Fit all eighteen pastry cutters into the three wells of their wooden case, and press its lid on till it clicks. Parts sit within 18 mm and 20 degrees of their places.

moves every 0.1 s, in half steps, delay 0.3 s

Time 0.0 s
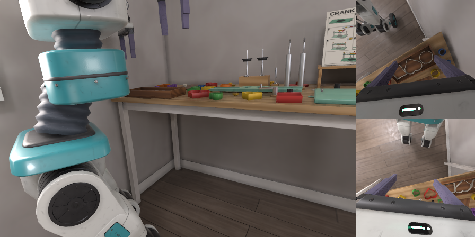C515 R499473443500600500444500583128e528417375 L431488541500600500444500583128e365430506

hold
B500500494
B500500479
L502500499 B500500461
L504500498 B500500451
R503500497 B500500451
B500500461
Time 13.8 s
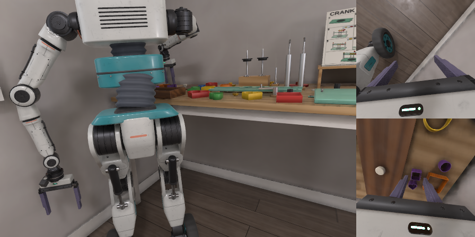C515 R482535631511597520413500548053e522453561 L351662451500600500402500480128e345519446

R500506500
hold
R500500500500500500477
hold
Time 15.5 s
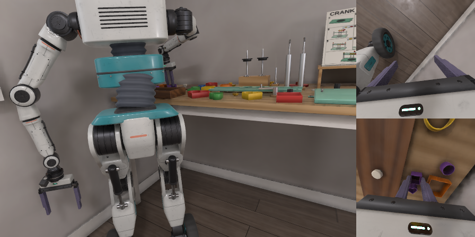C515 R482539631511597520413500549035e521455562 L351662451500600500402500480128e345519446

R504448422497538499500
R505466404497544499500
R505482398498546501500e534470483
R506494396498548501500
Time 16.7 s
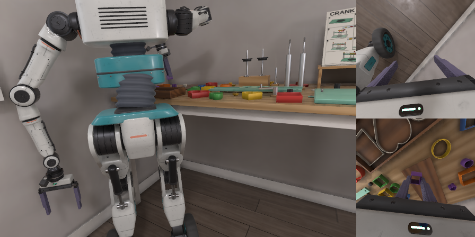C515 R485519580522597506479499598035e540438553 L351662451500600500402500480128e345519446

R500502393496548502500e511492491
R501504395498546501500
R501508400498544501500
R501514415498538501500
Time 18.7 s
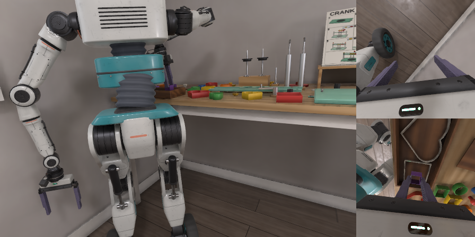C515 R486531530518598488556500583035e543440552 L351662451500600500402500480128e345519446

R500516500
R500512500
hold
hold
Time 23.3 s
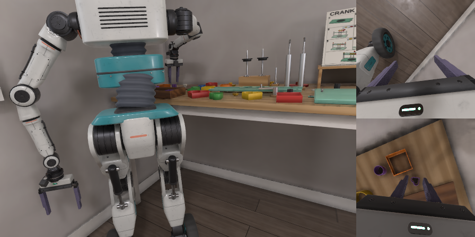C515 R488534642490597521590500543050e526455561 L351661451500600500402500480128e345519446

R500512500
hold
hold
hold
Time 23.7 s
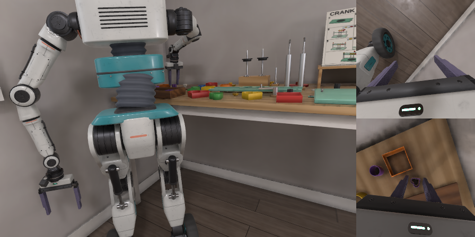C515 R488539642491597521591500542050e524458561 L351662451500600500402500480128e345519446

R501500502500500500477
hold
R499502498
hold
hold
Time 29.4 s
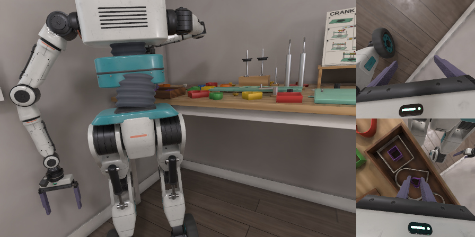C515 R461535545504597477402499479032e532454559 L351662451500600500402500480128e346519446

R500502500
hold
hold
R500500500499500498510
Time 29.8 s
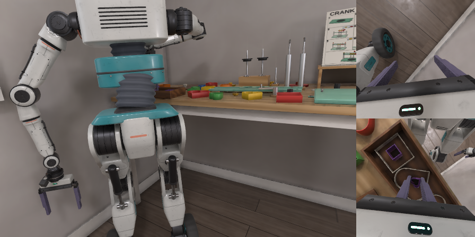C515 R461537545504597477402499479032e531456559 L351662451500600500402500480128e346519446

R500500500499500498508
hold
hold
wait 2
R500490500
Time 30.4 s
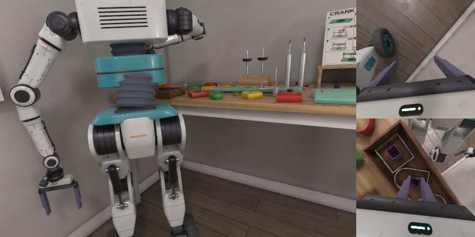C515 R461537545505597477402500479034e531456559 L351662451500600500402500480128e346519446

R500474500
R499456513503500501513
R497444534507502501500
R496450562512504502500
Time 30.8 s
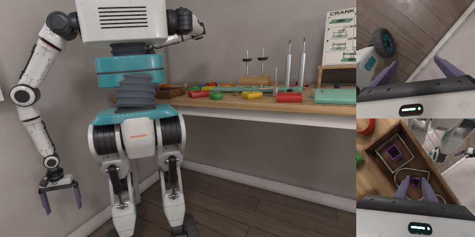C515 R461537545505597477402500479040e531456559 L351662451500600500402500480128e346519446

R495468587514504503500e499478498
R495486602514504503500e494486500
R493496607516504502500e486492504
R494500609516506502500e483496505
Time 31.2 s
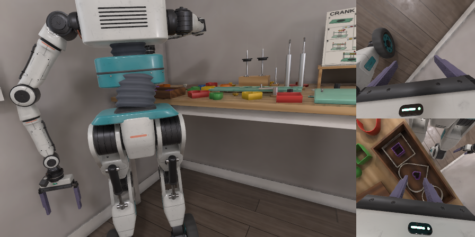C515 R460525553504598482402500481053e532450558 L351662451500600500402500480128e346519446

R494502609516506502500
R494502609519504503500
R494502609519504503500
R494500609518504501500
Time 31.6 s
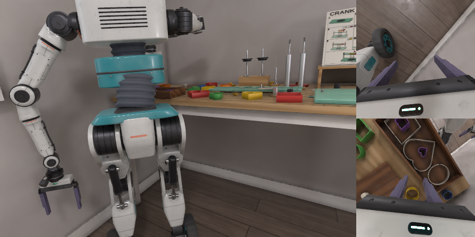C515 R459524576501600493401500484053e530448559 L351661450500600500402500480128e345519446

R494500609518506501500
R493502607519506503500
R492504605519504503500
R494508598518504501500
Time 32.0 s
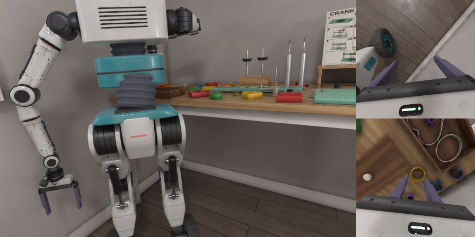C515 R458524600500600504401500488053e524449561 L351661451500600500402500480128e345519446

R496514582515504500500
R497520560513502499500
R496524536509502501500
R497520519
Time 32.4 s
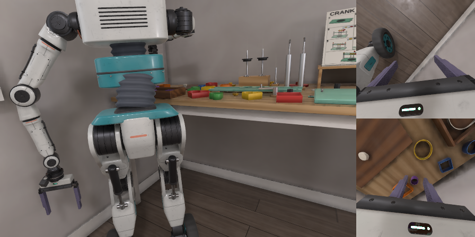C515 R456524622499599516400500492053e514452562 L351662451500600500402500480128e345519446

R499512507
R498508501
hold
hold
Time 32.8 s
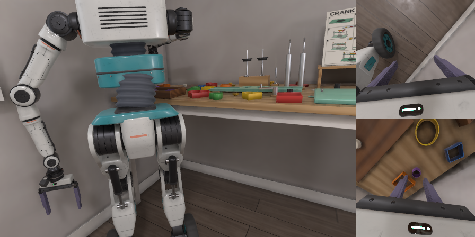C515 R456529631499598522400500494053e509455563 L351662451500600500402500480128e345519446

hold
R499508498
R499518498
R499526498501500502500
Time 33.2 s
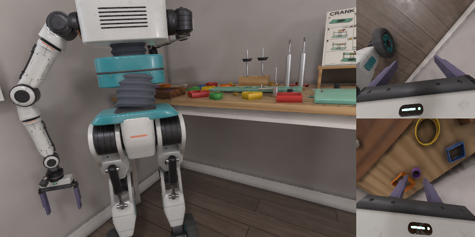C515 R456530631499597522400500493053e509455563 L351662451500600500402500480128e345519446

R500528500
R500530500
R500526500
R500518500
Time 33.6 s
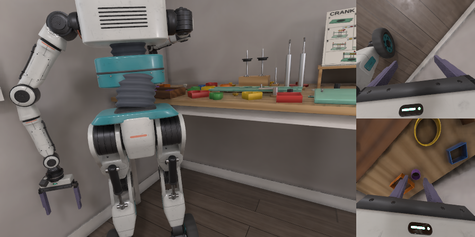C515 R456534631498597523400500493053e509457563 L351662451500600500402500480128e345519446

R500512500
R500508500
hold
hold
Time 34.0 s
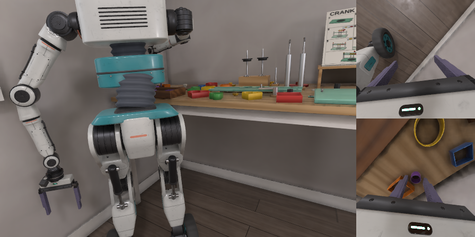C515 R456539631498597523400500493053e509460563 L351662451500600500402500480128e345519446

R499498498500500500477
R500500500
hold
hold
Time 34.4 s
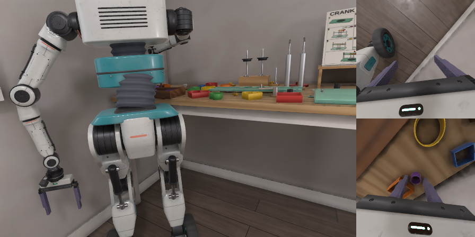C515 R456539631498597523400500493053e508460563 L351662451500600500402500480128e345519446

hold
hold
hold
hold
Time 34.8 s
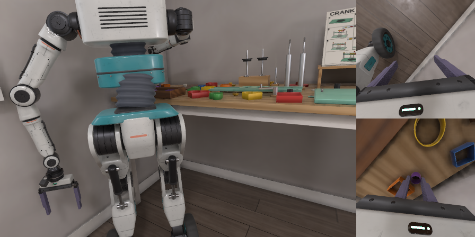C515 R456539631498597523400500493035e508460563 L351662451500600500402500480128e345519446

R499482498
R498460496
R497438488
R491426473499502498500
R482432447499504498500e522450495
R475448420500504500500
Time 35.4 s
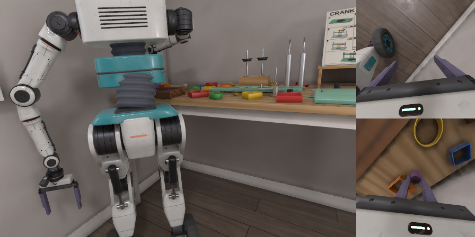C515 R456535631498597523400500493035e509458563 L351662451500600500402500480128e345519446

R473470405498506501500
R469486400497506499500
R466496399497506499500
R466500399498506501500
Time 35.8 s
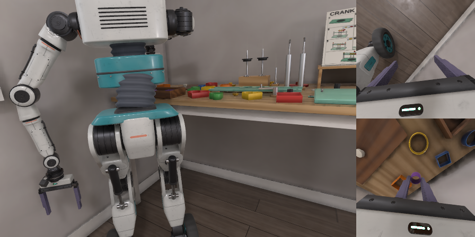C515 R452521620499597524400500495035e515448562 L351662451500600500402500480128e345519446

R468500398498506501500
R468502398497504499500
R466504399497504499500
R468508403498506501500e468490501
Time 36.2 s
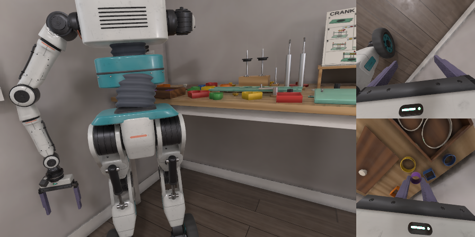C515 R446519600500597524400500500035e517445561 L351662451500600500402500480128e345519446

R473514416e468494501
R478520433497504499500e470502502
R487524458
R492524477
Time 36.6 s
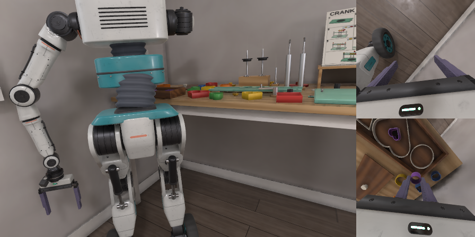C515 R439519578501597523400500503035e511442561 L351662451500600500402500480128e345519446

R498518490
R498510496
R500504500
hold
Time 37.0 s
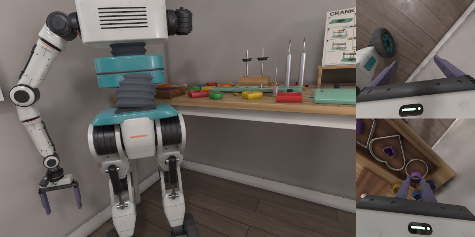C515 R435524565502597522400501506035e506444562 L351662451500600500402500480128e345519446

hold
hold
R498514501501500502500
R499526503
R501526502501500502500
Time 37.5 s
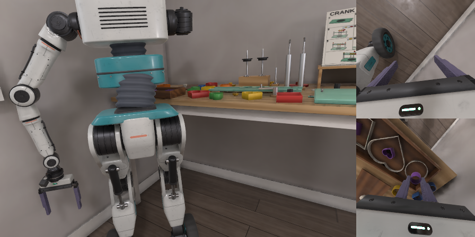C515 R435526565502597522400501506035e506444562 L351662451500600500402500480128e345519446

R500518500
R500516500
R500518500
R500520500
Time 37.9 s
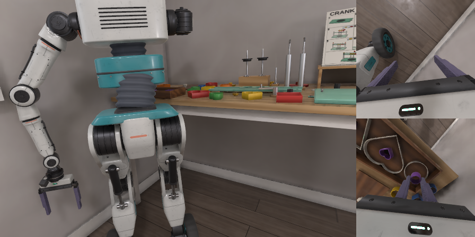C515 R435530565501597523400500506035e506447562 L351662451500600500402500480128e345519446

R500520500
R500518500
R500512500
R500506500
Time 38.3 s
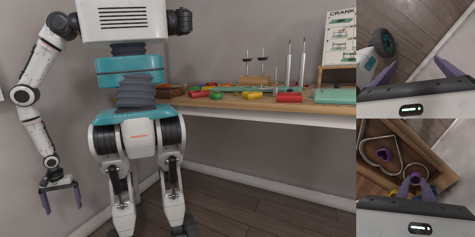C515 R435534565501597523400499506035e506449562 L351662451500600500402500480128e345519446

hold
hold
hold
R500500500500500500510
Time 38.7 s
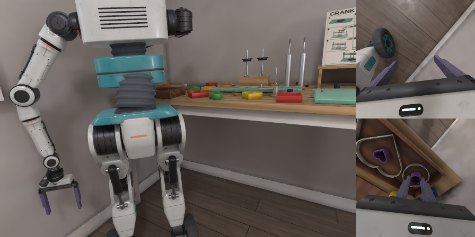C515 R435537565501597523400499506035e505450563 L351662451500600500402500480128e345519446

R500500500500500500508
hold
hold
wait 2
R500490500
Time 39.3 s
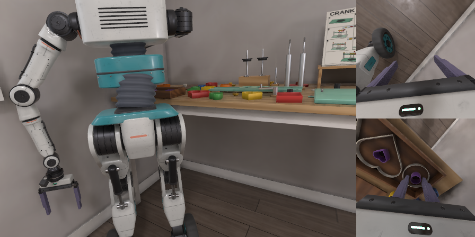C515 R435537565501597523400499506043e505450563 L351662451500600500402500480128e345519446

R500474500
R494458507500488500520
R483446516500466500500
R472450527500450500500
R463466535500440500500
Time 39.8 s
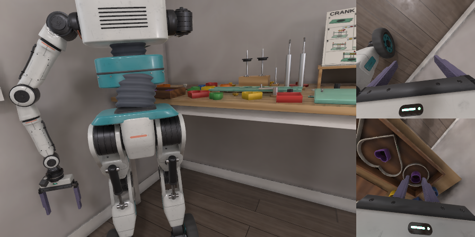C515 R435534565501597523400499506043e506449562 L351662451500600500402500480128e345519446

R456484540500436500500
R454494541502434499500
R455502538502436499500
R457504538500436500500
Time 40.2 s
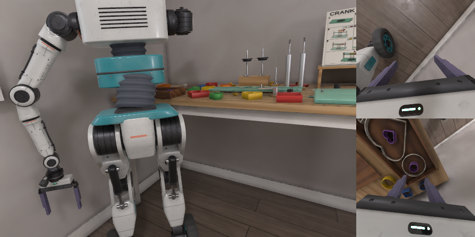C515 R429524571493597521404499472063e507445562 L351662451500600500402500480128e345519446

R461508536500442500500
R468514531503450501500
R474518522503460501500
R486522513502472499500
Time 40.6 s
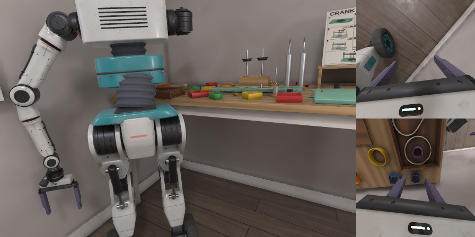C515 R419524579484598515429499430063e504448562 L351662451500600500402500480128e345519446

R492520506500484500500
R496512502
R500504500
R502502499
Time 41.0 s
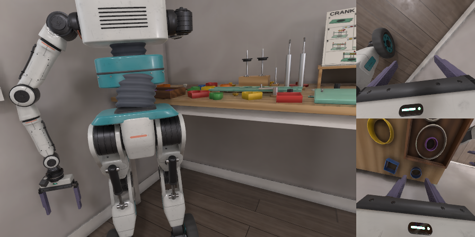C515 R414528584480598510453500412063e500453562 L351662451500600500402500480128e345519446

hold
hold
hold
R501510502
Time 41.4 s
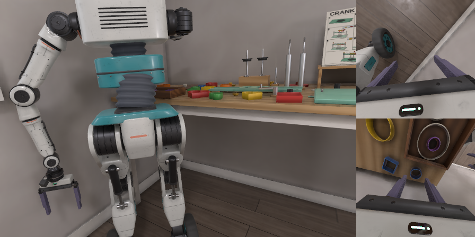C515 R413530584480597510456500410063e500454562 L351662451500600500402500480128e345519446

R499518503500498500500
R498526501
R500530500
R500528500
R500524500
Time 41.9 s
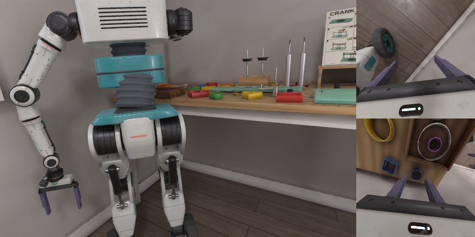C515 R413532585480597510456500410063e500455562 L351662451500600500402500480128e345519446

R499518498
R500512500
R500506500
hold
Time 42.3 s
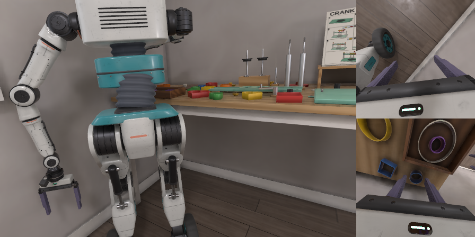C515 R413538585480597509456500410063e499459562 L351662451500600500402500480128e345519446

hold
R500500500500500500477
hold
R500502500
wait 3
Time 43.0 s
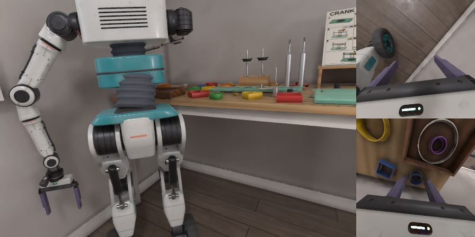C515 R413539585480597510456500410063e499459562 L351662451500600500402500480128e345519446

hold
hold
R500500500500500500495
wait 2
R500482500
R502462499
R505440496502502499500
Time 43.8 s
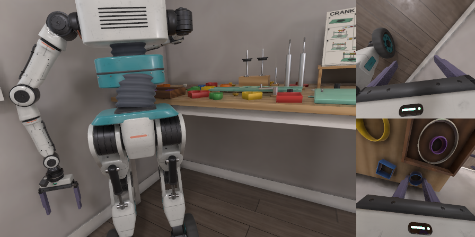C515 R413540585480597510456500410045e499460562 L351662451500600500402500480128e345519446

R511426489500506500500
R529428470500508500500e539450499
R549442451500508500500e553450497
R561468439499510498500e561468496
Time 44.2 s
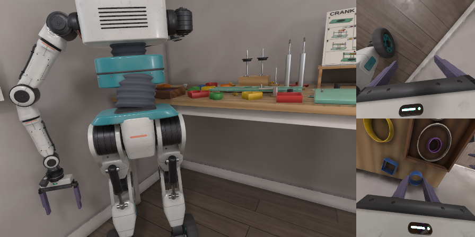C515 R414530584480597511455501411045e500455563 L351662451500600500402500480128e345519446

R565492438497510499500e559486495
R557510445497510499500
R546522455497508499500
R529528470
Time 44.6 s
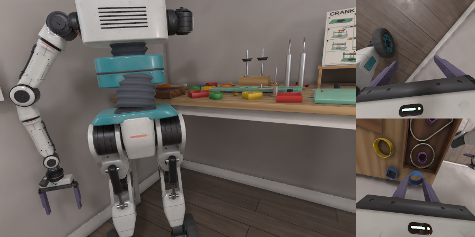C515 R425519573480597513449501414045e511446562 L351662450500600500402500480128e345519446

R513526486499502498500
R504518494
R501510497
hold
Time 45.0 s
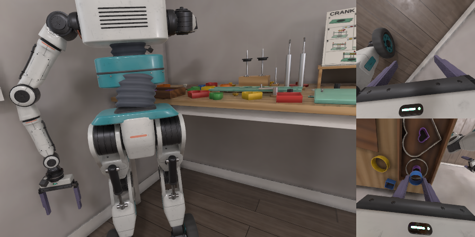C515 R433524565481597513445500416045e520446561 L351662451500600500402500480128e345519446

hold
hold
R500516500498502501500
R501530502
R501528502499500503500
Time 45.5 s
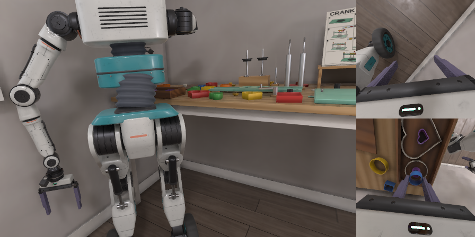C515 R434526565482597513445501417045e520447561 L351662451500600500402500480128e345519446

R500518500
R500516500
R500520500
R500520500
